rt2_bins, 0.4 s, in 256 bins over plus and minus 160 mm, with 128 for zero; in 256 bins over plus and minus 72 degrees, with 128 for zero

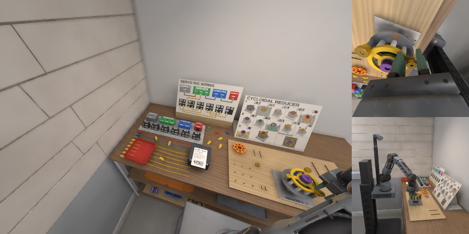R 368 -346 131, 0 1 -100, -85 -52 0, 27. Base. Head 18 42. Camera 20 191 697, 71 23 -67, 31 -95 0

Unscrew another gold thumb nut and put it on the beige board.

0 115 153 128 128 128 128 183 128 128 128 128 128
